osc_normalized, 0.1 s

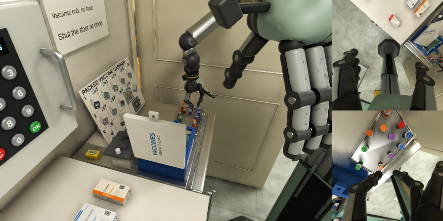R 195 -519 131, -16 3 -99, -97 -21 15, 23, tips 0 -21 145, 23 103 129, 0 19 147, -23 101 131. L 406 61 526, 0 0 -100, 0 -100 0, 126, tips 0 76 145, 23 -74 147, 0 -74 147, -23 -74 147. Base. Camera 595 230 665, -26 -78 -57, -95 31 1

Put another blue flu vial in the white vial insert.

[-0.089, -0.093, -0.040, 0.015, -0.023, 0.005, 0.64, 0.000, 0.000, 0.000, 0.000, 0.000, 0.000, 0.000, 0.000, 0.000, 0.000, 0.000, 0.000, -0.003, -0.001, 0.001, 0.000, 0.000, 0.000, -1.00, 0.000, 0.000, 0.000, 0.000, 0.000, 0.000, 0.000, 0.000, 0.000, 0.000, 0.000, 0.000, 0.000, 0.000, 0.000]
